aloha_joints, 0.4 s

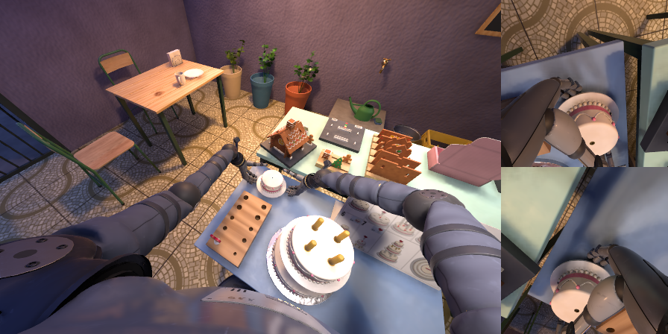R joints 66 22 -113 58 109 -22 137, 625 -56 85, 41 84 -36, -10 -35 -93, 96, tips 15 -20 119, 21 113 120, 4 114 121, -13 115 117, -28 112 97. L joints 42 7 -25 36 55 -65 95, 644 82 85, 16 -92 -36, 0 -36 93, 96, tips 15 20 119, 21 -114 120, 4 -114 121, -12 -115 117, -28 -112 97. Torso joints 800. Base. Head 13 52. Camera 124 17 785, 60 14 -78, 22 -97 0
[0.740, 0.124, -0.434, 0.621, 0.963, -1.138, 1.654, 1.00, 0.015, 0.020, 0.119, 0.021, -0.114, 0.120, 0.004, -0.114, 0.121, -0.012, -0.115, 0.117, -0.028, -0.112, 0.097, 1.151, 0.376, -1.973, 1.021, 1.908, -0.392, 2.391, 1.00, 0.015, -0.020, 0.119, 0.021, 0.113, 0.120, 0.004, 0.114, 0.121, -0.013, 0.115, 0.117, -0.028, 0.112, 0.097, 0.800, 0.000, 0.000, 0.000, 0.227, 0.902]

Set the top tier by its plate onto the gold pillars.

[0.750, 0.091, -0.441, 0.566, 0.954, -1.099, 1.644, 1.00, 0.015, 0.020, 0.119, 0.021, -0.114, 0.120, 0.004, -0.114, 0.121, -0.012, -0.115, 0.117, -0.028, -0.112, 0.097, 1.122, 0.325, -1.964, 0.957, 1.916, -0.391, 2.376, 1.00, 0.015, -0.020, 0.119, 0.021, 0.114, 0.120, 0.004, 0.115, 0.121, -0.013, 0.115, 0.117, -0.028, 0.112, 0.097, 0.799, 0.000, 0.000, 0.000, 0.226, 0.902]
